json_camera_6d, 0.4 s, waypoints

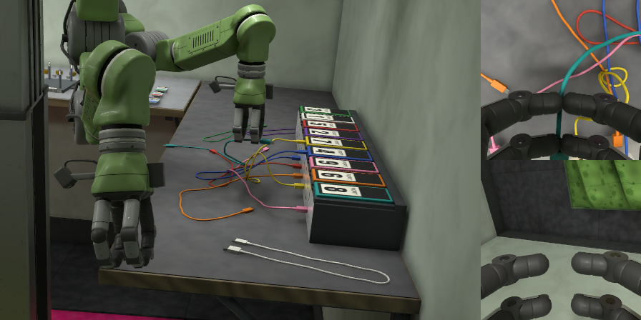R -145 140 800, 5 100 -8, 7 8 99, 15, tips 18 -16 130, 18 16 130, -18 15 130, -18 -16 130. L 18 -40 1391, -3 94 34, 17 -33 93, 0, tips 18 8 131, 18 -6 131, -18 -8 131, -18 7 131. Base. Camera 523, 8 -95 -31
{"right": {"position": [-0.145, 0.140, 0.800], "rotation": [-0.997, 0.055, 0.062, 0.066, 0.078, 0.995], "gripper": 0.015, "thumb": [0.018, -0.016, 0.130], "index": [0.018, 0.016, 0.130], "middle": [-0.018, 0.015, 0.130], "ring": [-0.018, -0.016, 0.130]}, "left": {"position": [0.018, -0.040, 1.391], "rotation": [-0.985, -0.090, 0.149, 0.170, -0.329, 0.929], "gripper": 0.000, "thumb": [0.018, 0.008, 0.131], "index": [0.018, -0.006, 0.131], "middle": [-0.018, -0.008, 0.131], "ring": [-0.018, 0.007, 0.131]}, "base": [0.000, 0.000, 0.000]}

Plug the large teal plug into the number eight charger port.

{"right": {"position": [-0.144, 0.140, 0.799], "rotation": [-0.997, 0.053, 0.056, 0.060, 0.068, 0.996], "gripper": 0.015, "thumb": [0.018, -0.016, 0.131], "index": [0.018, 0.016, 0.131], "middle": [-0.018, 0.015, 0.131], "ring": [-0.018, -0.016, 0.131]}, "left": {"position": [0.045, 0.025, 1.365], "rotation": [-0.998, -0.045, 0.033, 0.046, -0.336, 0.941], "gripper": 0.000, "thumb": [0.018, 0.003, 0.128], "index": [0.018, 0.000, 0.127], "middle": [-0.018, -0.002, 0.128], "ring": [-0.018, 0.001, 0.128]}, "base": [0.000, 0.000, 0.000]}
